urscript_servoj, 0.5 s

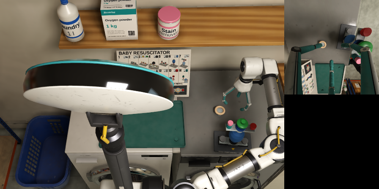R joints 116 67 -106 71 -83 100 29, 541 -495 240, -2 0 -100, -90 44 2, 77, tips 0 -45 200, 39 23 200, -39 22 200. Torso joints 366. Base. Camera -262 -110 1564, 54 6 -84, 4 -100 -4
servoj([2.0323, 1.1701, -1.8474, 1.2423, -1.4544, 1.7534, 0.5138])
rq_move(143)
set_thumb([0.000, -0.045, 0.200])
set_index([0.039, 0.023, 0.200])
set_middle([-0.039, 0.022, 0.200])
set_torso([0.366])
set_base([0.000, 0.000, 0.0000])

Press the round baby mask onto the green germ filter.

servoj([1.7690, 1.0439, -1.8649, 1.1362, -1.4308, 1.4721, 0.5108])
rq_move(142)
set_index([0.039, 0.022, 0.200])
set_base([0.000, 0.000, 0.0002])
